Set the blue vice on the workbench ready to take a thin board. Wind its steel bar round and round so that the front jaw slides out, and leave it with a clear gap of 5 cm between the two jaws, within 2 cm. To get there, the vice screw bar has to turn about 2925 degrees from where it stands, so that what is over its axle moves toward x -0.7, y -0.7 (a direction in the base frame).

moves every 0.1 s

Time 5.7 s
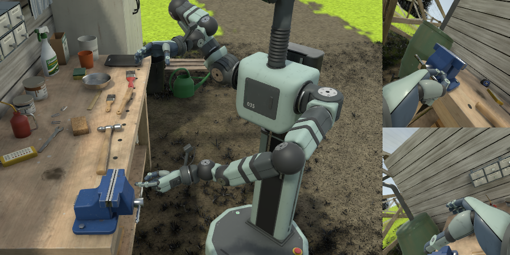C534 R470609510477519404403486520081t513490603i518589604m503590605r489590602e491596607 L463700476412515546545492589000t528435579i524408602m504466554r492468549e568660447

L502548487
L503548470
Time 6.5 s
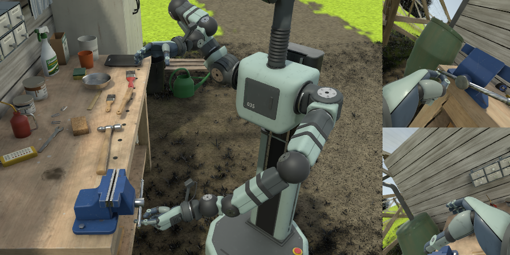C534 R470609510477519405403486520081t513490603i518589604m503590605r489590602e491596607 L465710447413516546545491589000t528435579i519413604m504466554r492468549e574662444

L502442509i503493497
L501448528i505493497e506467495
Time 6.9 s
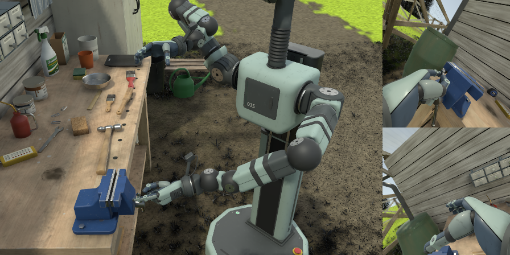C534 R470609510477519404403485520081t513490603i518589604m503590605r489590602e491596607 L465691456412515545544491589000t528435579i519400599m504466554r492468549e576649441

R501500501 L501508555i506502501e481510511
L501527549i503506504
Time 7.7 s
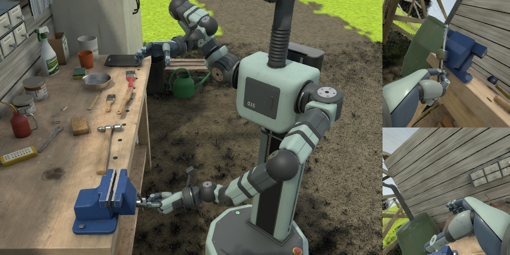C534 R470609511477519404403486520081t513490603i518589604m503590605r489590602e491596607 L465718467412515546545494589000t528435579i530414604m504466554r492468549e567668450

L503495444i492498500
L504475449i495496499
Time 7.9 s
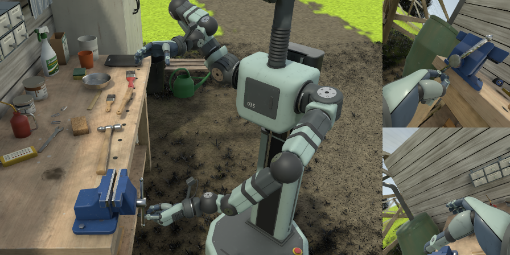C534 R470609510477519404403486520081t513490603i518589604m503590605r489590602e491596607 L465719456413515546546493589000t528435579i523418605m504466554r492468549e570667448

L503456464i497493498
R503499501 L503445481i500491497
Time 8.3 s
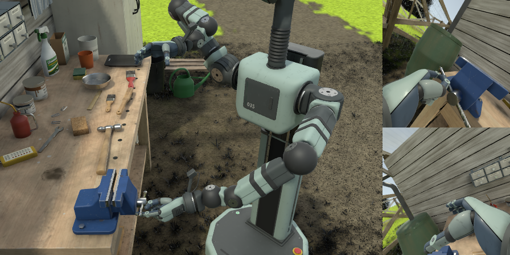C534 R470609510477519404403486520081t513490603i518589604m503590605r489590602e491596608 L466699448412516546545491589000t528435579i516411603m504466554r492468549e576651441

L501464542i506493497
R502499502 L501482552i506496498
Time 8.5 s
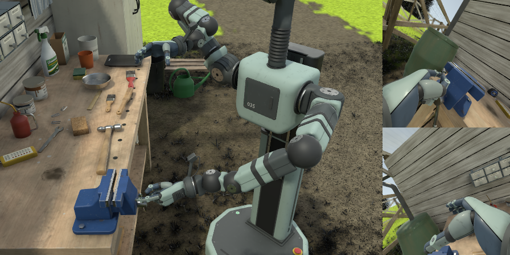C534 R470609510477519404403485520081t513490603i518589604m503590605r489590602e491596608 L467691456412515545544491589000t528435579i518403600m504466554r492468549e576646441

L500505554i506499500
L501525549i505503502
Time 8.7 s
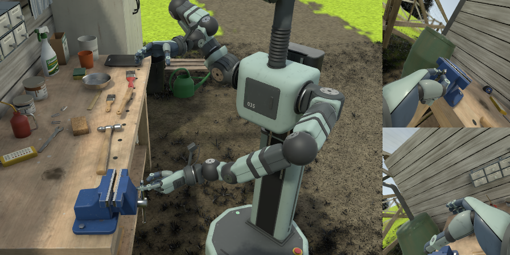C534 R471609510477519405403485520081t513490603i518589604m503590605r489590602e491596607 L467690464412515545544492589000t528435579i521398597m504466554r492468549e572647443

L501542536i504506503
R500500500 L500554520i500508504
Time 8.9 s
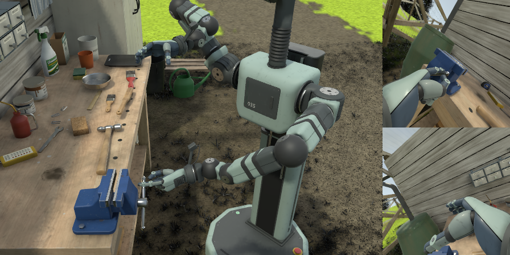C534 R471609510477519404403485520081t513490603i518589604m503590605r489590602e491596607 L467699474412514545544493589000t528435579i531397596m504466554r492468549e568653447

L501558497i497508505
L502554476i493508505
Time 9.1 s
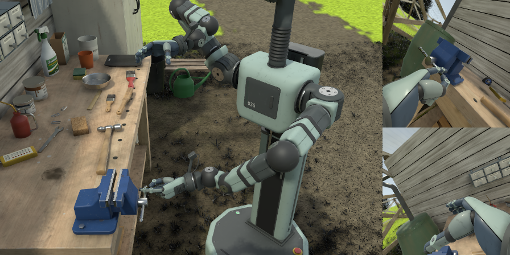C534 R471609511477519404403485520081t513490603i518589604m503590605r489590602e491596607 L467710475412515545545494589000t528435579i534405599m504466554r492468549e565661450

R500500498 L502538457i492504503
L503520447i491503502
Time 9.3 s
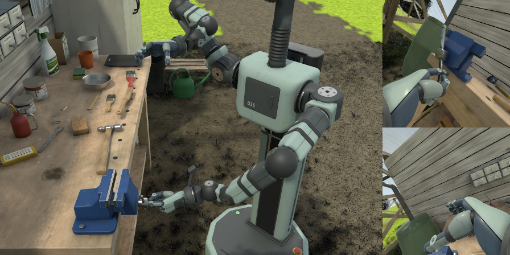C534 R470609511477519404403486520081t513490603i518589604m503590605r489590602e491596607 L466718468412515546545494589000t528435579i531413604m504466554r492468549e566666450

L504498444i492500500
L504478447i494497499
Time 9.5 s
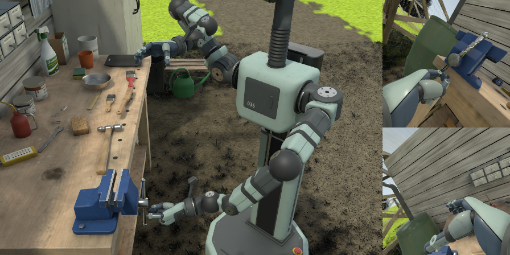C534 R470609510477519404403486520081t513490603i518589604m503590605r489590602e491596607 L467719457413515546546493589000t528435579i525419606m504466554r492468549e569666448

L503459461i496492498
L503446478
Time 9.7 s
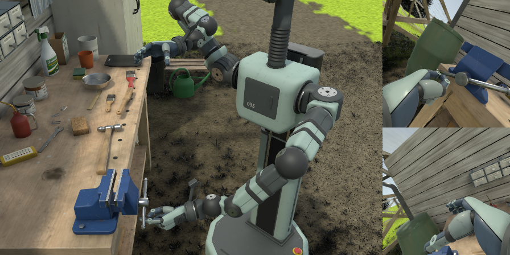C534 R470609510477519404403486520081t513490603i518589604m503590605r489590602e491596607 L467714450413516546545492589000t528435579i521421606m504466554r492468549e572659444

L502443501i500490497
L502447522i502490497
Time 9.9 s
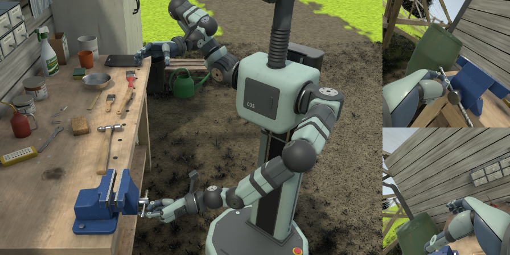C534 R470609509477519405403486520081t513490603i518589604m503590605r489590602e491596607 L468700447412515546545491589000t528435579i517413604m504466554r492468549e575650442

L502461540i504492497e502475499
L501478552i506495498
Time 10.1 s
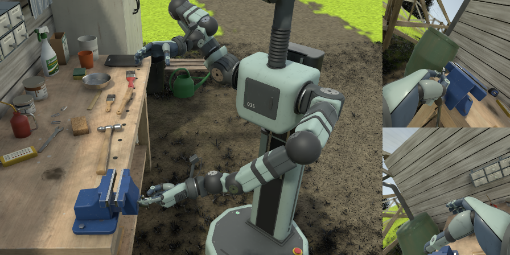C534 R470609510477519404403485520081t513490603i518589604m503590605r489590602e491596608 L468693452412515545544491589000t528435579i516405601m504466554r492468549e576644441

L500501554i507499500
R501500501 L500521551i506502501
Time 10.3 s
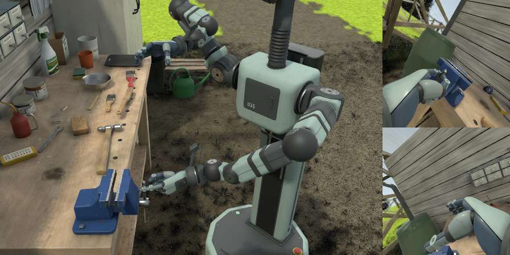C534 R470609510477519404403485520081t513490603i518589604m503590605r489590602e491596608 L468690463412515545544492589000t528435579i519398598m504466554r492468549e572644443

L501540539i505505502
L500553523i502507503
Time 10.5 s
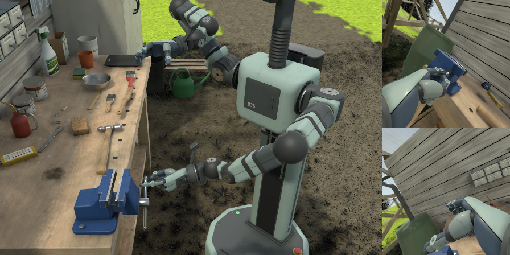C534 R471609510477519405403485520081t513490603i518589604m503590605r489590602e491596607 L468695473412514545544492590000t528435579i527396596m504466554r492468549e567649447

L500558500i498508504
L501554479i494509505
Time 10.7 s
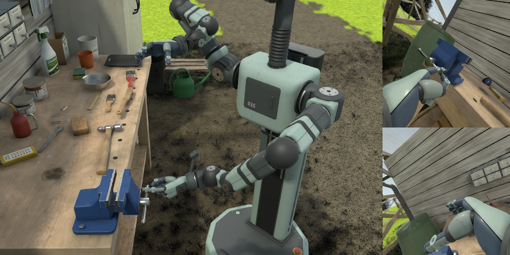C534 R471609511477519404403485520081t513490603i518589604m503590605r489590602e491596607 L468709476412514545545494589000t528435579i534404599m504466554r492468549e564658450

R500500498 L503541459i492506504
L503526451i491503502
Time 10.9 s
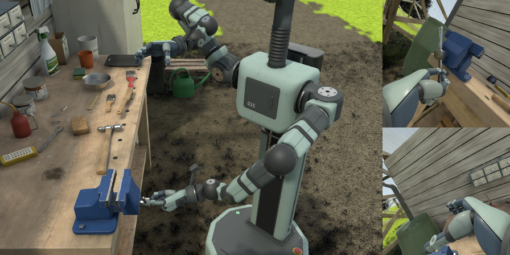C534 R470609511477519404403486520081t513490603i518589604m503590605r489590602e491596607 L468716471412515545545494589000t528435579i532410602m504466554r492468549e565664451

L503514464i492498500
Li494496499
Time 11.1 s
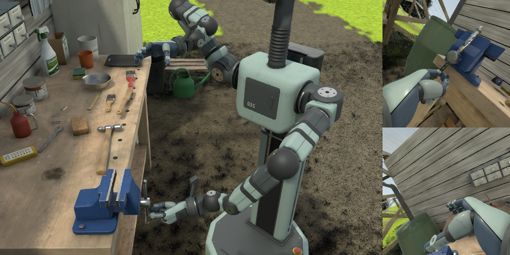C534 R470609510477519405403486520081t513490603i518589604m503590605r489590602e491596607 L468721460412515545545493589000t528435579i525414604m504466554r492468549e567666450

Li497495499
L502499501i500496499
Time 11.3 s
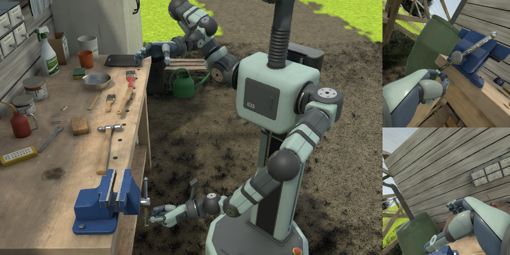C534 R470609510477519404403486520081t513490603i518589604m503590605r489590602e491596607 L468721459412515546545492589000t528435579i523411603m504466554r492468549e567666449

L502497497
R502499501 L502487480
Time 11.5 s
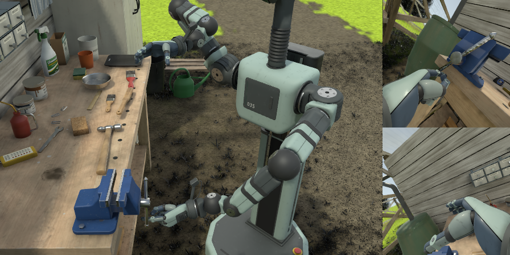C534 R470609510477519404403486520081t513490603i518589604m503590605r489590602e491596608 L469721459412515546545492589000t528435579i523409603m504466554r492468549e568665449

L503475463i501499499
L502457462i503497499
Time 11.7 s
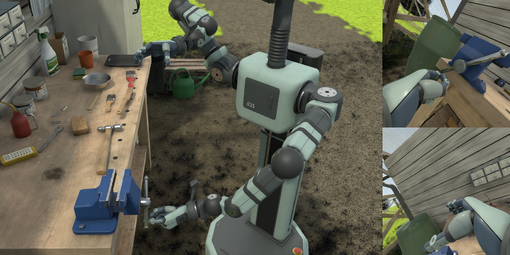C534 R470609511477519404403486520081t513490603i518589604m503590605r489590602e491596608 L469719455413516547546491588000t528435579i520415605m504466554r492468549e570661446

L502446475i504494498
L502443498i504493498
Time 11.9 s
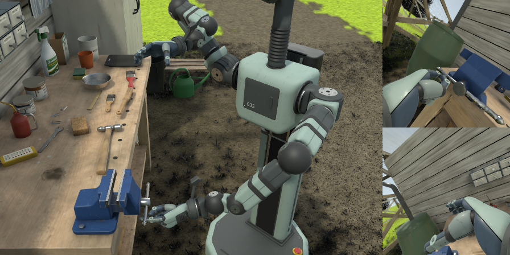C534 R470609510477519404403486520081t513490603i518589604m503590605r489590602e491596607 L469707447413516546545491589000t528435579i520414604m504466554r492468549e573653443

L502446520i504493497
L501458539i507494497
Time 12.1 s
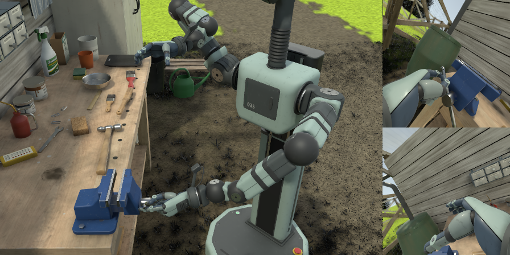C534 R470609509477519405403486520081t513490603i518589604m503590605r489590602e491596607 L470696450412515545544491589000t528435579i520407602m504466554r492468549e575643442

L501477551i507497498
L500500554i506499499
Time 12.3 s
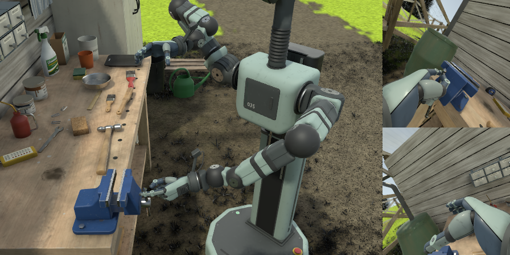C534 R470609510477519404403485520081t513490603i518589604m503590605r489590602e491596608 L470691457412515545544491589000t528435579i523402599m504466554r492468549e574639443

R501500501 L500519552i505502501
L501538540i502504502
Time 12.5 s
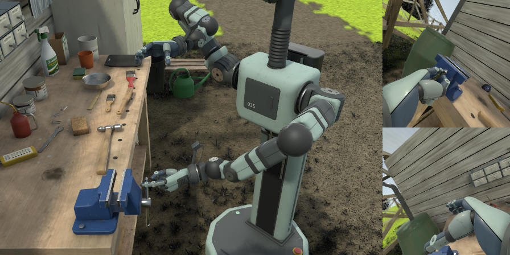C534 R471609510477519404403485520081t513490603i518589604m503590605r489590602e491596607 L470693470412515545544492589000t528435579i530397596m504466554r492468549e569642446

L501552524i499507504
L501558503i496507504
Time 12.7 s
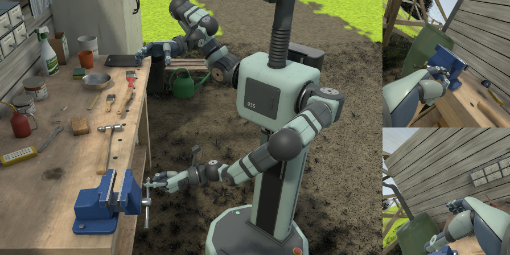C534 R471609510477519404403485520081t513490603i518589604m503590605r489590602e491596607 L470702476412514545544493589000t528435579i535400597m504466554r492468549e564650449

L502556483i492508505
L502544462i491505504
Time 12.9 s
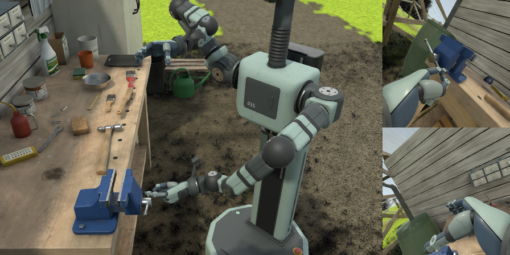C534 R470609511477519404403486520081t513490603i518589604m503590605r489590602e491596607 L470713473412515545545494589000t528435579i534409601m504466554r492468549e563658451

L502527449i491502502
R501499498 L503505444i492498500
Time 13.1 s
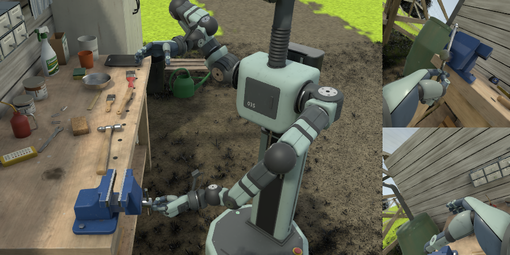C534 R470609511477519404403486520081t513490603i518589604m503590605r489590602e491596607 L470718466412515546545494589000t528435579i531415604m504466554r492468549e565662450

L503485445i493496499
L503465457i495493498
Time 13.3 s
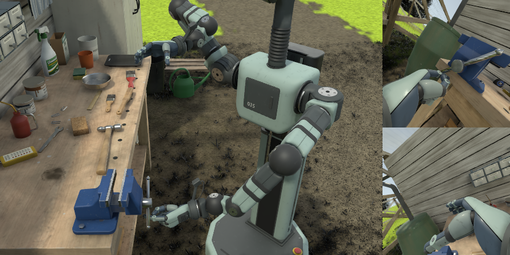C534 R470609510477519404403486520081t513490603i518589604m503590605r489590602e491596607 L470717453413515546545492589000t528435579i523420606m504466554r492468549e568660447

L503450473i497492498
L503444496i499491497
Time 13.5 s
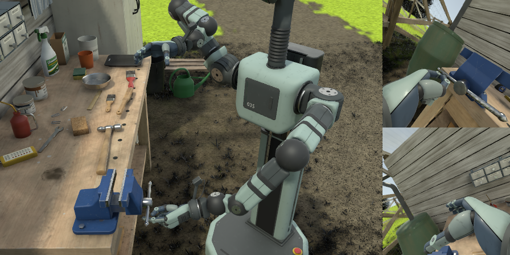C534 R470609510477519404403486520081t513490603i518589604m503590605r489590602e491596607 L470710447412515546545492589000t528435579i519418605m504466554r492468549e571651444

R503499502 L502446517i501492498
L501458536i505490497
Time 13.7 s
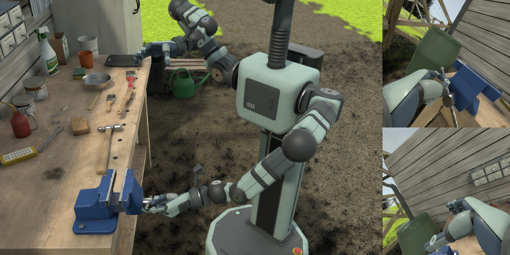C534 R470609510477519404403486520081t513490603i518589604m503590605r489590602e491596607 L471696449412515545544491589000t528435579i516410602m504466554r492468549e574641443

L501474550i506493497
L500496555i507497499
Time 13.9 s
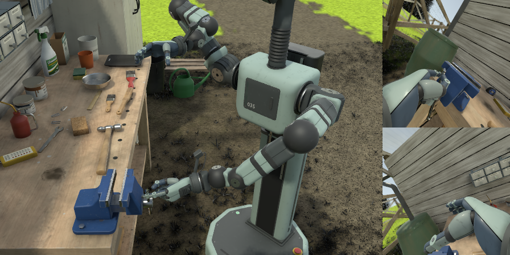C534 R471609510477519404403485520081t513490603i518589604m503590605r489590602e491596608 L471690459412515545544491589000t528435579i518400599m504466554r492468549e573636444

L500517552i506500500
L500537543i504503501
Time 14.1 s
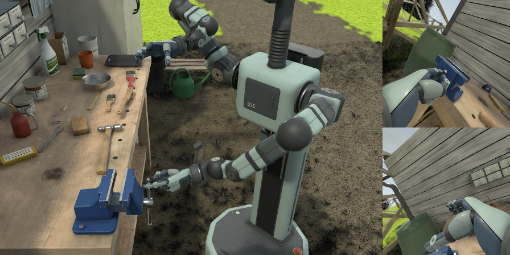C534 R471609510477519405403485520081t513490603i518589604m503590605r489590602e491596607 L471692469412514545544492590000t528435579i525396596m504466554r492468549e568638447

L500551528i501506503
L501557506i497507504
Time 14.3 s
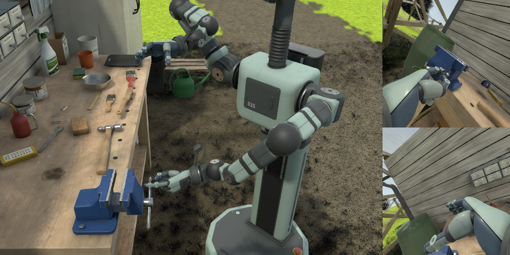C534 R471609510477519404403485520081t513490603i518589604m503590605r489590602e491596607 L471701476412514545544493589000t528435579i532398596m504466554r492468549e563646451

R500500499 L502558486i495508505
L503547465i493507504
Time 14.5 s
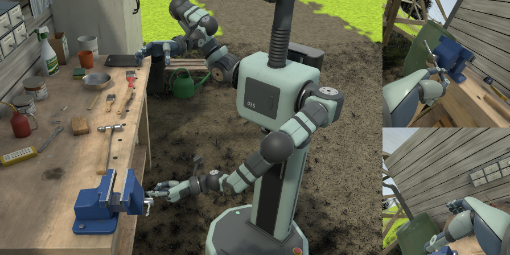C534 R470609511477519404403486520081t513490603i518589604m503590605r489590602e491596607 L471713474412515545545494589000t528435579i533406600m504466554r492468549e561655452

L503531451i492504502
L503508445i492501501
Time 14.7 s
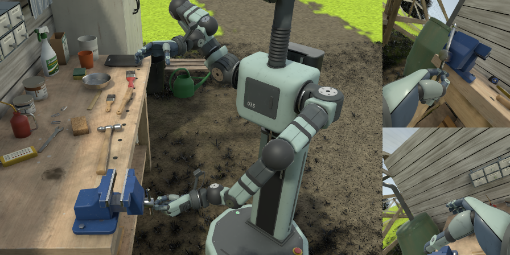C534 R470609511477519404403486520081t513490603i518589604m503590605r489590602e491596607 L471718467412515546545494589000t528435579i530413603m504466554r492468549e563660451

L504488445i493498500
R502499500 L503467456i495492498
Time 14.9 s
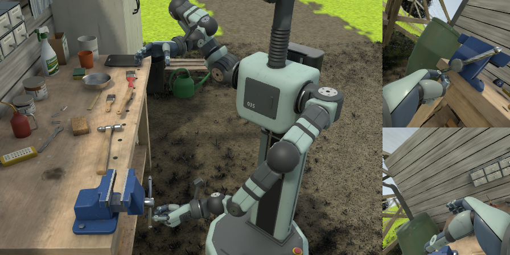C534 R470609510477519404403486520081t513490603i518589604m503590605r489590602e491596607 L471718456413515546545493589000t528435579i524419605m504466554r492468549e567658448

L503453471i497490497
L503445493i499489497
